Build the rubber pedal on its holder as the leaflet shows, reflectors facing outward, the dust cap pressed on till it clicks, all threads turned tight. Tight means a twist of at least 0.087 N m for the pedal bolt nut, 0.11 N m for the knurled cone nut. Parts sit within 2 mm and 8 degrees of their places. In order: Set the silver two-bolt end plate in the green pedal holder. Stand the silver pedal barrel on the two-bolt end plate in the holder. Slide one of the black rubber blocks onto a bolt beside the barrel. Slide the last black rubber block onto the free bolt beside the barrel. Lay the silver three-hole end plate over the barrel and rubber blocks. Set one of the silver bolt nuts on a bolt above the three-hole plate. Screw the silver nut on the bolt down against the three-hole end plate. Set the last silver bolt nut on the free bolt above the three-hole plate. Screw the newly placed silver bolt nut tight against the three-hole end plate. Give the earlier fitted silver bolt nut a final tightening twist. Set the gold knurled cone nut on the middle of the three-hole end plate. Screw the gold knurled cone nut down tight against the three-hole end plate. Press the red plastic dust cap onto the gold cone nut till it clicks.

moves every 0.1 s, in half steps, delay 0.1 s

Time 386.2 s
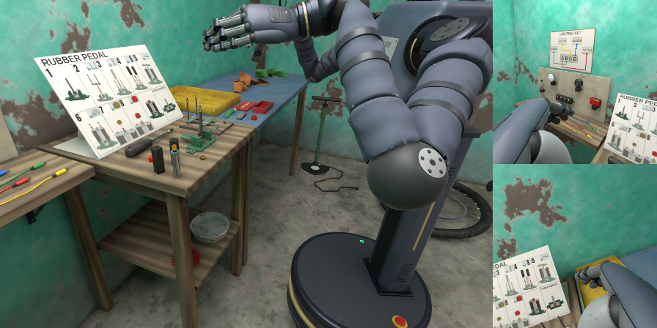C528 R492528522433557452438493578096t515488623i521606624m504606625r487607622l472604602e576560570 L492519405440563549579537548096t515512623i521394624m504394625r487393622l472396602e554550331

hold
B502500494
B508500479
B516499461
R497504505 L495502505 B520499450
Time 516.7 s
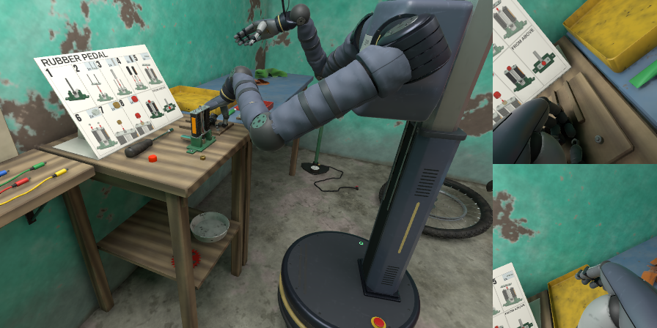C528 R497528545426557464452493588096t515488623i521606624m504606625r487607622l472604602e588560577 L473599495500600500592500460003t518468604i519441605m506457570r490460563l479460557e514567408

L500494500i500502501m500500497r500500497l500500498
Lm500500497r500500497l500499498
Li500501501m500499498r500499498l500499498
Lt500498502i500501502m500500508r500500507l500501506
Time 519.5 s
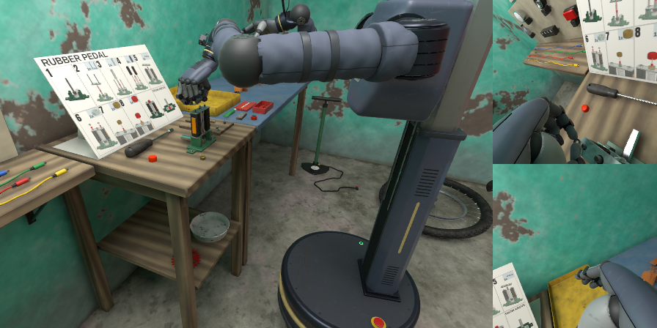C528 R497528545426557464452493588096t515488623i521606624m504606625r487607622l472604602e588560577 L462566452500600500580500560000t517465606i519444607m507455565r490458558l478459552e498523389

hold
L500500500
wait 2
L501506498515500504500t501496497i500503499e503490470
L503512497529498509500
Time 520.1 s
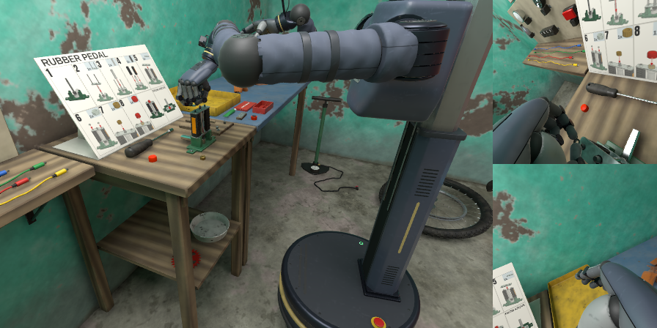C528 R497528545426557464452493588096t515488623i521606624m504606625r487607622l472604602e588560577 L462566452501600500580500560000t517465606i519444607m507455565r490458558l478459552e498524389

L503510495522498507500
L501506498
L500506502
L500508502
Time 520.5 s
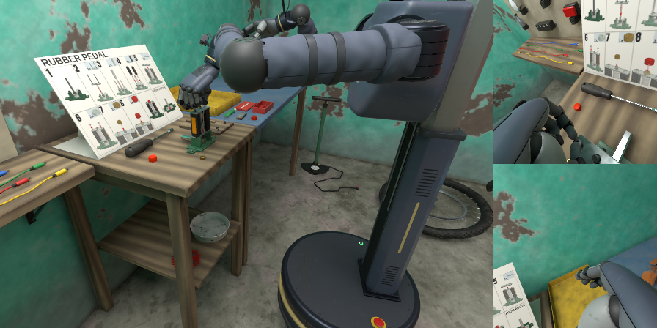C528 R497528544426557464452493588096t515488623i521606624m504606625r487607622l472604602e588560577 L462568452496599514580495560000t518464606i519444608m507455565r490458558l478459552e499524382

L500508500
L500506498t500498500e500496500
Li501503499
hold
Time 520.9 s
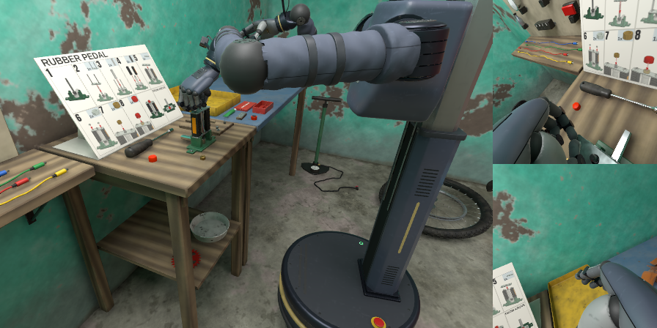C528 R497528545426557464452493588096t515488623i521606624m504606625r487607622l472604602e588560577 L462570452496599514580495560000t518461604i519446607m507455565r490458558l478459552e499524382

Lt499500501
Lt499499501
Li500503499
hold
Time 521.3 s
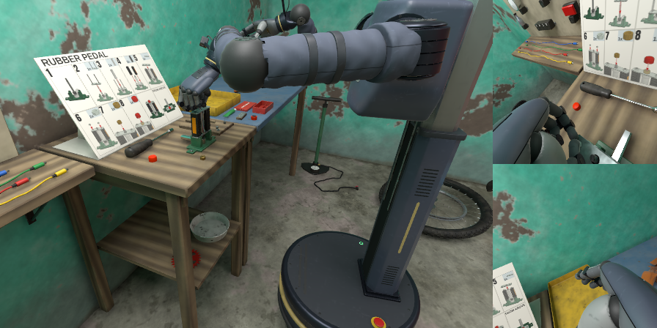C528 R497528545426557464452493588096t515488623i521606624m504606625r487607622l472604602e588560577 L462570452496599514580495560000t518460604i520446607m507455565r490458558l478459552e499524381

hold
Lt500502501i500501499m500500502r500500502l501500502
Lt500505502i499496500m500499504r500502503l501501504
Lt500508503i499493500m500501505r500501506l501503504
Li499493500m500500504l500501505
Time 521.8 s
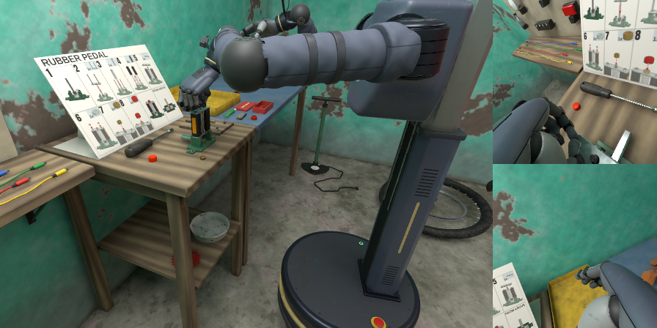C528 R497528545426557464452493588096t515488623i521606624m504606625r487607622l472604602e588560577 L462570452496599514580495560000t518461604i519444607m507455568r490459560l479460555e499524381

Lt499507503r500500504
Lt500507503i500498500m499500502l500500502
L502504500495500497500m499500502r500500502
L502504501491500496500t500506503m500500502
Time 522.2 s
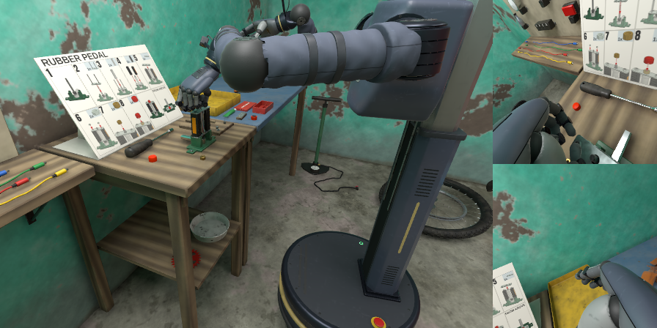C528 R497528545426557464452493588096t515488623i521606624m504606625r487607622l472604602e588560577 L462570452496599514580495560004t518466605i518439607m506456571r490460565l479461559e499524381

L500504502487500497500t499505503m500500502e495486522
L499500502485500497500t500499500
L500498500487500497500t500497499e495478524
L500500500489502498500t500497499m500501501
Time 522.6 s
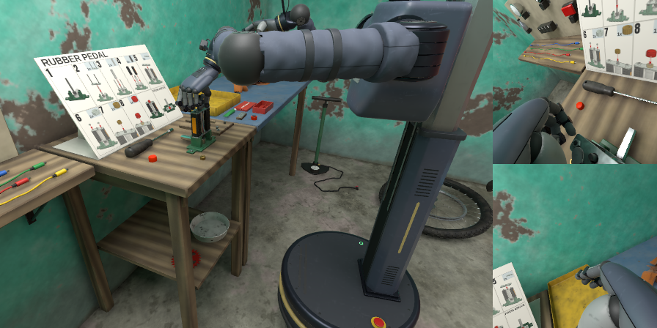C528 R497528545426557464452493588096t515488623i521606624m504606625r487607622l472604602e588560577 L462570452499600504580498560008t517470607i518438607m506456573r490460566l479461559e498522386

hold
L500500500498500499500
hold
hold
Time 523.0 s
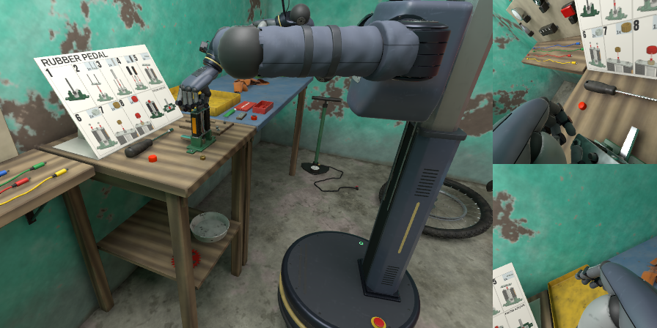C528 R497528545426557464452493588096t515488623i521606624m504606625r487607622l472604602e588560577 L462570452500600500580500560005t517468607i518438607m506457574r490460566l479461559e498520388

Lt500497499i500504500e500486498
Lt500496500
L500500500500502502500t500501500i500505500e501484496
Li501505500e501482496
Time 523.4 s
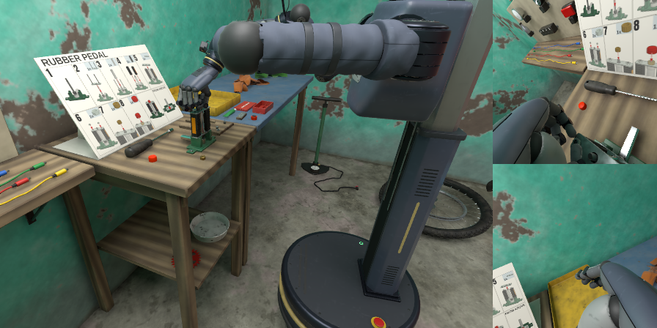C528 R497528545426557464452493588096t515488623i521606624m504606625r487607622l472604602e588560577 L462570452500600500580500560002t517466607i518441608m506457574r490460566l479461559e498518388

L500500498500502500500i501505500
Li500502500
L500500500500506500500t500497499i500501499r500500499
L500500500500514500500t500495498i500503498m500500497r500500497l500499498
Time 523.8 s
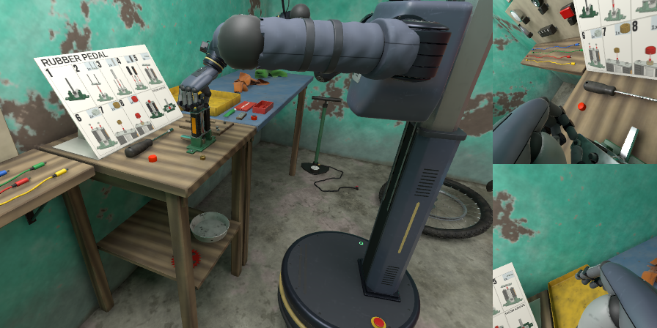C528 R497528545426557464452493588096t515488623i521606624m504606625r487607622l472604602e588560577 L462570452499600500581501558002t517468607i519445608m506457574r490460566l479461559e498516388

L500500500500540500500l501500497
L498500500500566500500t501495498i501505498m500500497r500500497l501499497
L498500499500590498500m500500497r500500497l501499498
L496500501500606498500m500500497r500500497l500500498
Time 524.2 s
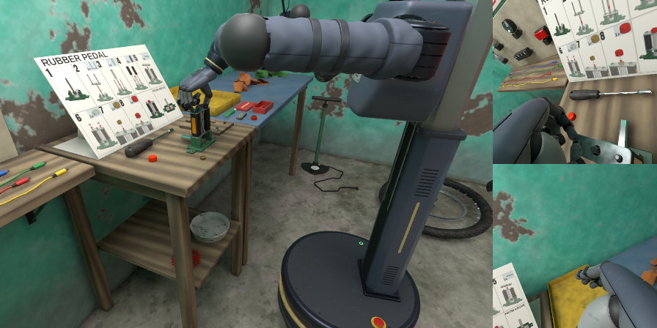C528 R497528545426557464452493588096t515488623i521606624m504606625r487607622l472604602e588560577 L462570452500600500597500524000t518466606i519445608m506457571r490460562l479460556e499515380

L499500502502608500500t500496498i501505497m500500497r500500497l500500498
L499500502502602501500m500500497r500500497l500500498e528506429
L499500502502594501500
L499500502502584500500m500500497r500499498l500499498
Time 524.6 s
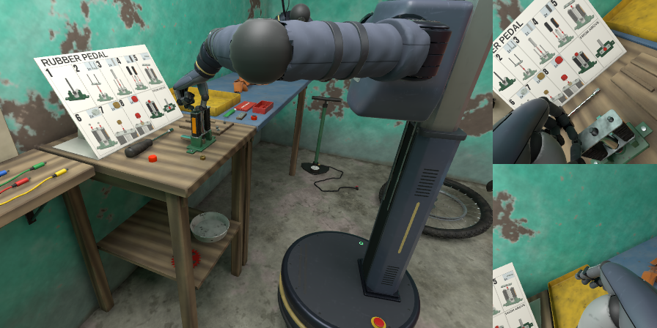C528 R497528545426557464452493588096t515488623i521606624m504606625r487607622l472604602e588560577 L461570453500600499585500447000t518466606i519445608m506457567r490460559l479460554e505516363

L499500502502578500500
L499500502502574500500
L499500502500574500500m500499498r499499499l500499499
L500500502500564500500
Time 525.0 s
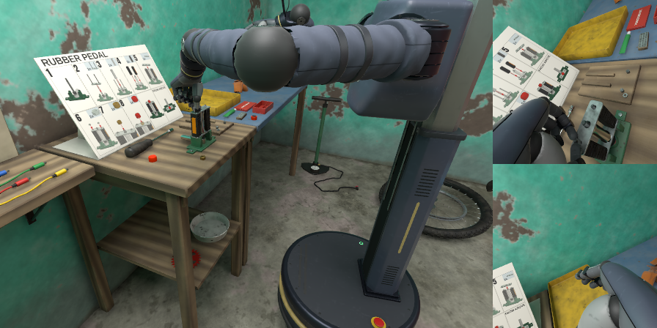C528 R497528545426557464452493588096t515488623i521606624m504606625r487607622l472604602e588560577 L461570453500600500541500409000t518466606i519445608m506457564r490459557l479459552e506518360

L500500502502546500500
L500500500502526500500m500499500r500499499
L500500500500510500500
hold
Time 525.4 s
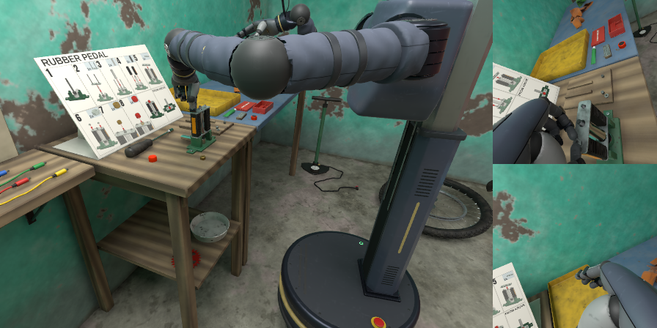C528 R497528545426557464452493588096t515488623i521606624m504606625r487607622l472604602e588560577 L461570453500600500512500401000t518466606i519445608m506455563r490458556l478458551e505522363

hold
L500500500500496500500t500498499i500503499
L500500500500488500500t500501500i500501500e502488493
L500502498500466500500t500502500i500498500
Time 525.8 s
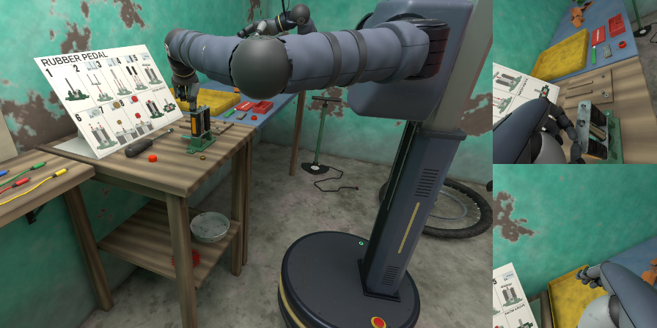C528 R497528545426557464452493588096t515488623i521606624m504606625r487607622l472604602e588560577 L461570454500600500514500401001t518466606i519445608m506455563r490457556l478458551e505522363

L499502496500446500500t500503501i500497500
L501500496500432500500t500504501i500496500
L501498498500426500500t500502500
L502498500500422500500t500499499e497494505
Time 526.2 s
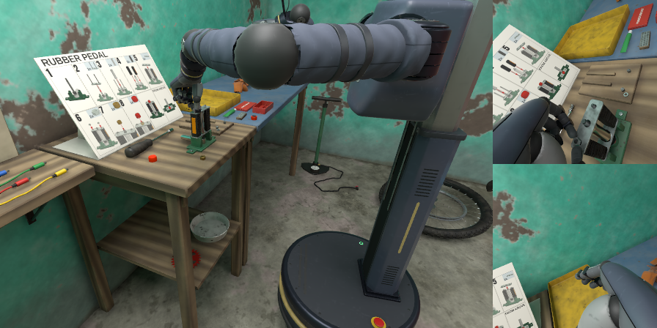C528 R497528545426557464452493588096t515488623i521606624m504606625r487607622l472604602e588560577 L461570453500600500554500416006t518470607i519442608m506455563r490457556l478458551e507517360

L502500500500418500500i499497500m500501505r500500503l501502502
L501500498500412500500t500498500m500500506r500501504l501503503
L501498498500408500500m500500506r500503505l500502505e479492548
L502500500500404500500m500500506r500502505
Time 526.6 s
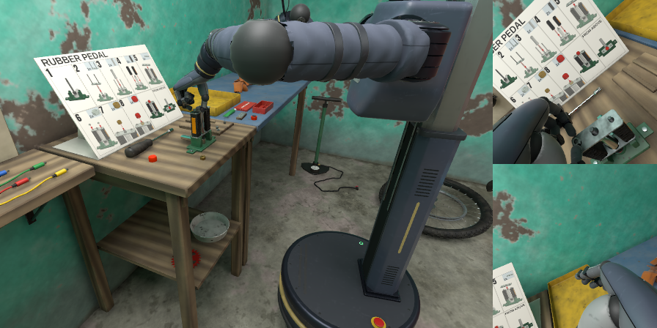C528 R497528545426557464452493588096t515488623i521606624m504606625r487607622l472604602e588560577 L462570452500600500594500465006t518468606i518439608m506455568r490458560l479461554e505516363

L502500500500404500500m500501504r500501505l500500503
L504500499498408500500m500501503r500499503e478500577
L504500499498418499500r500500502l501500502
L502500501498434499500m500500501
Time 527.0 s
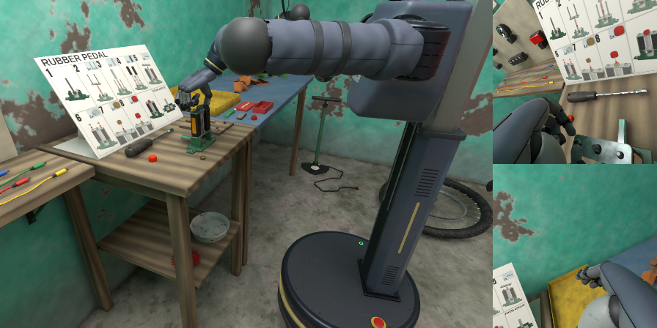C528 R497528545426557465452493588096t515488623i521606624m504606625r487607622l472604602e588560577 L462570452499600501594501534005t518468607i518438608m506457573r490460565l478461558e500516378

L502502501500456498500r500500501l500500502e493502541
L502502500500474498500l500500501e497488523
L501500498
hold
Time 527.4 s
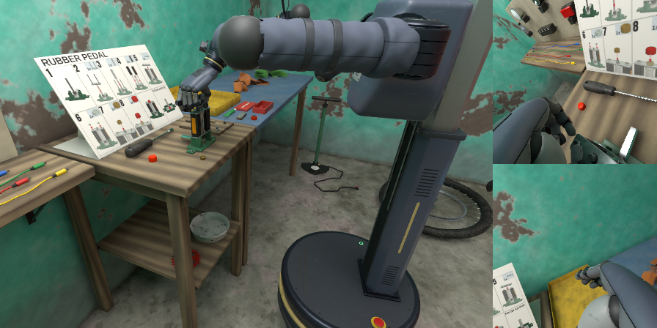C528 R497528545426557464452493588096t515488623i521606624m504606625r487607622l472604602e588560577 L462570452500600501580500560005t518468606i518438608m506457574r490460566l479461559e498516387

hold
Lt500498500i501503500m500500501
Lt500495500i501505500
L500500500500502500500t500497500i501505500
Lt500502500i500505500
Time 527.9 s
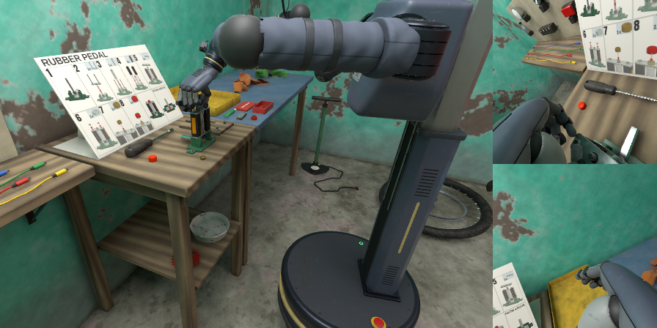C528 R497528545426557464452493588096t515488623i521606624m504606625r487607622l472604602e588560577 L462570452500600500580500560002t518466607i519441608m507457574r490460566l479461559e498516388

L500500498500502500500
L500500500500504500500t500499498i500502498m500500499
L502500500500506500500t500495498i501503497m500500497r500500497l501500498
L502500500500514500500
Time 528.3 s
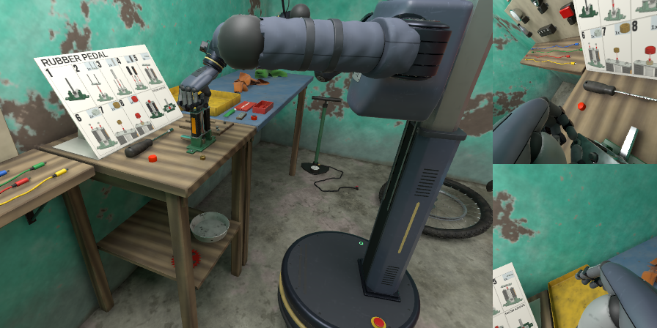C528 R497528545426557464452493588096t515488623i521606624m504606625r487607622l472604602e588560577 L462570452500600500581500558001t518467606i519445608m507457574r490460566l479461559e498515387

L500500500500538500500i500503499m500500497r500500497l501500497
L498500500500566500500i500504499m500500497r500500497
L496502499500590500500t501496498i501505498m500500497r500500497l500500497e518492422
L496502501500606500500m500500497r500500497
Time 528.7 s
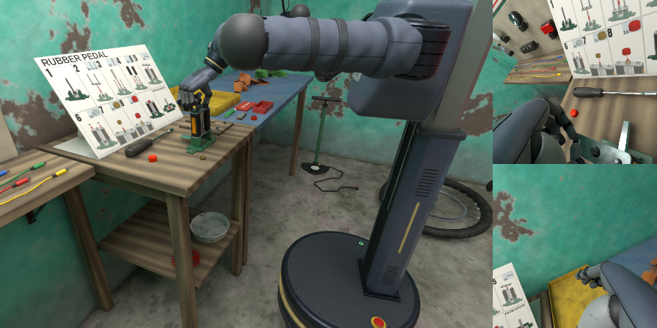C528 R497528545426557464452493588096t515488623i521606624m504606625r487607622l472604602e588560577 L462570452500600500595500532000t517465606i519444608m507457570r490460562l479461556e499515380

L498502500500608500500m500500497r500500497l500499498
L499502502500604500500e527492434
L499502502502592500500t500495498m500500497r500499498l500499498
L499500502502580500500
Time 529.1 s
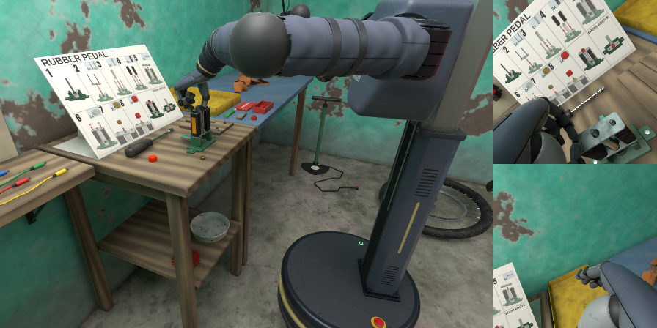C528 R497528545426557464452493588096t515488623i521606624m504606625r487607622l472604602e588560577 L461570452500600499589499455000t518465606i519445608m507457566r490460559l479460553e505514364

L499500502502576500500
L499502502502574500500m500499498r499499498l500499499
L500502502500574500500
L500502502500566500500e490516517
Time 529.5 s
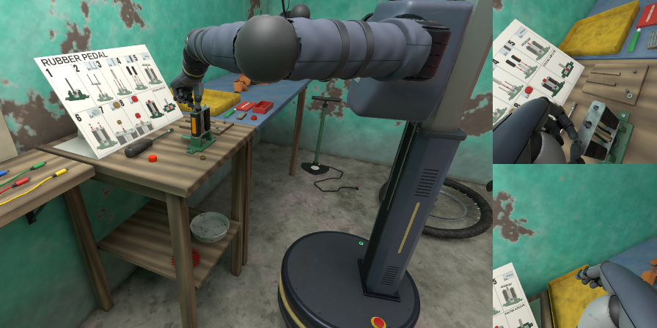C528 R497528545426557464452493588096t515488623i521606624m504606625r487607622l472604602e588560577 L461570453500600500548500413000t518465606i519445608m507456564r490459557l478459552e506516360

L500502502502548500500r500498499l500499499
L500500500500528500500
L500500500500512500500
hold
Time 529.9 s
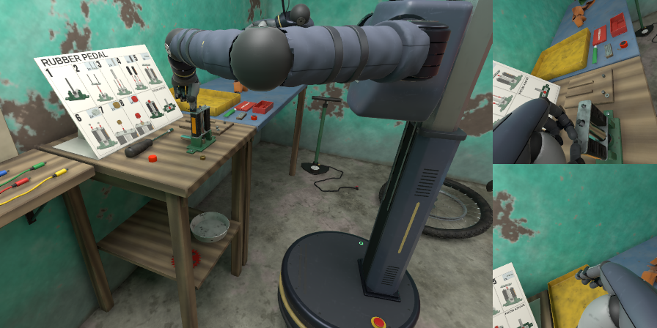C528 R497528545426557464452493588096t515488623i521606624m504606625r487607622l472604602e588560577 L461570453500600500513500401000t517465606i519445608m507455563r490457556l478458551e505519363

hold
L500502500500496500500t501496498
L500502498500488500500t500499499i500502499
L500502498498466500500t500501500i500499500
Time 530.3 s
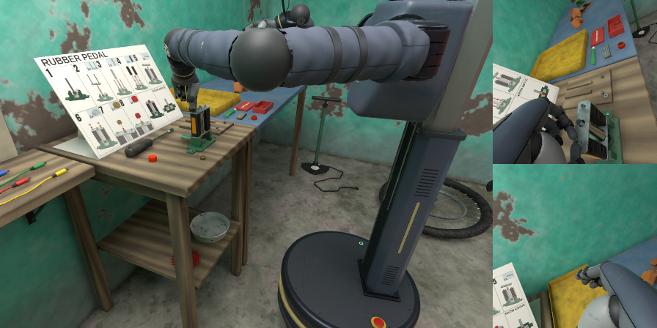C528 R497528545426557464452493588096t515488623i521606624m504606625r487607622l472604602e588560577 L461570453500600500513500401000t517465606i519445608m507455563r490457556l478458550e505519363

L500502498498444500500t500502500i500498500
L501500496500434500500t500504500i500496500
L501500496500430500500
L501500498500426500500t500501500e498488507
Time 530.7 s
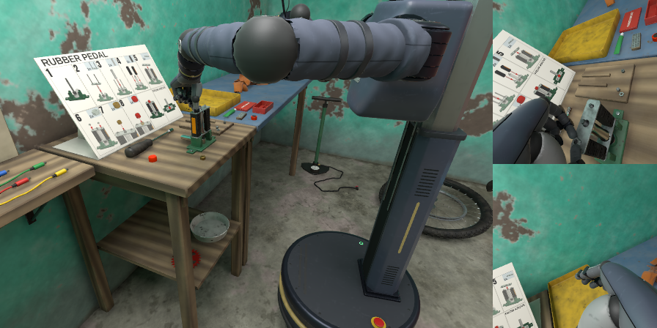C528 R497528545426557464452493588096t515488623i521606624m504606625r487607622l472604602e588560577 L461570453500600499548499412003t517468606i519442608m507455563r490457556l478458550e506515360

L502498500500420502500t500499500
L500498500500416502500i499498500m500501504r500502502l501502502
L500500500500410500500m500501506r500503504l500501503
L502500500500406500500m500500507r500501505l501502505
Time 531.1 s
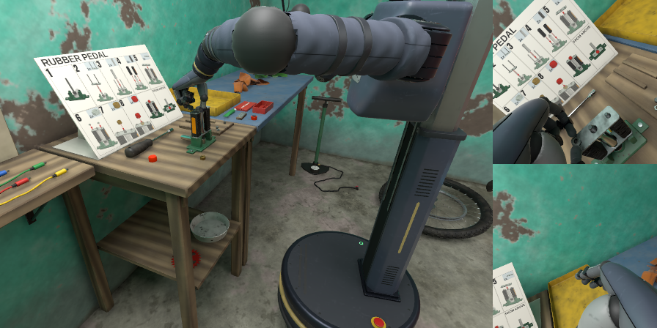C528 R497528545426557464452493588096t515488623i521606624m504606625r487607622l472604602e588560577 L461570452500600500589500454005t517468606i519440608m507456564r490457556l478458551e505513363

L504500499500404500500m500500506r500501504l500501503e475494574
L504500499500406500500t500500501m499500505l501502503
L504498499498416500500m499500502r500500502l501501503
L504500499498430499500m500500502r500500502e487506565
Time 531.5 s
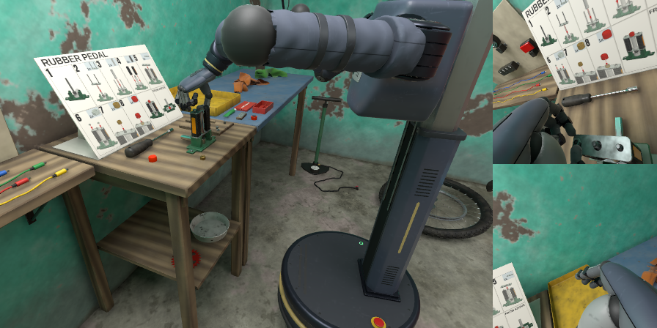C528 R497528545426557464452493588096t515488623i521606624m504606625r487607622l472604602e588560577 L462570452499600501597500524005t517468606i518439608m506457572r490460561l478461556e500512378

L502502500498452499500r500500502
L502502500498472499500r500500502l500500502
L502500500500486498500r500500502
Lr500500502
